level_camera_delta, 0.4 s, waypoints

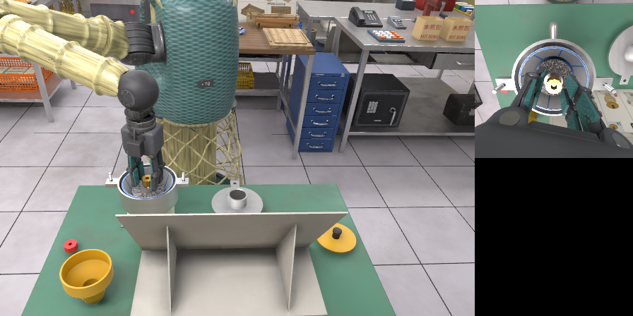R -194 567 719, -1 100 1, 97 1 -23, 37. Camera 728, 3 57 82, 100 -5 0

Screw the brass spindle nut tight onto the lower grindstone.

R501500500501436499500
